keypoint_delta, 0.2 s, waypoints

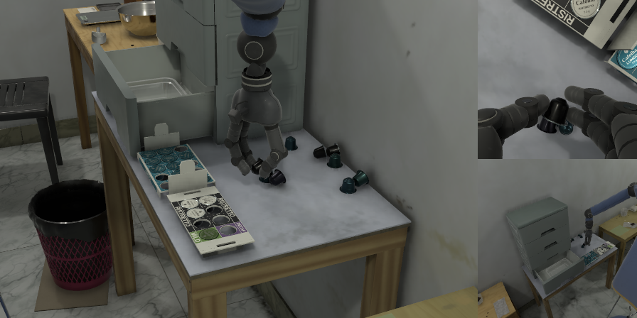R 36 644 1199, 1 100 0, -78 0 63, 19, tips 0 -21 176, 15 18 177, -15 22 178. Base. Camera 695, 0 46 89, 100 0 0

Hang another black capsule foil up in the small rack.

R469500456488500511506500488t500503499i500500500m500496499 B500500500
